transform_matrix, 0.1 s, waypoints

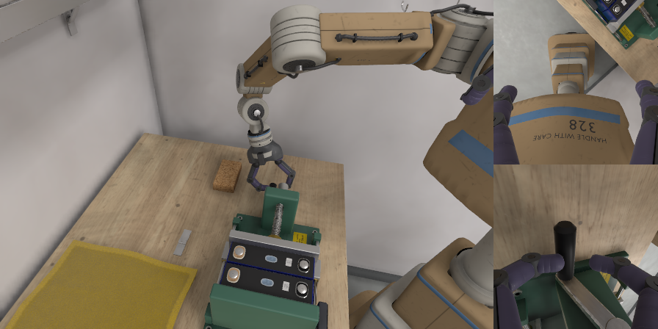R 265 -443 954, -9 40 -91, -67 66 35, 24, tips 0 -19 128, 0 21 131. L 279 -58 1411, 0 0 -100, 0 -100 0, 126, tips 0 75 146, 0 -74 147. Camera 657 -19 1574, -42 -60 -68, -84 55 3
right matrix: -0.739 -0.668 -0.086 0.265 -0.639 0.655 0.403 -0.443 -0.213 0.353 -0.911 0.954; gripper: 0.024; thumb: 0.000 -0.019 0.128; index: 0.000 0.021 0.131
left matrix: 1.000 0.000 -0.002 0.279 0.000 -1.000 0.003 -0.058 -0.002 -0.003 -1.000 1.411; gripper: 0.126; thumb: 0.000 0.075 0.146; index: 0.000 -0.074 0.147

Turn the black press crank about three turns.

right matrix: -0.741 -0.666 -0.091 0.234 -0.638 0.654 0.407 -0.411 -0.212 0.360 -0.909 0.942; gripper: 0.026; thumb: 0.000 -0.022 0.131
left matrix: 1.000 0.000 -0.002 0.279 0.000 -1.000 0.002 -0.057 -0.002 -0.002 -1.000 1.412
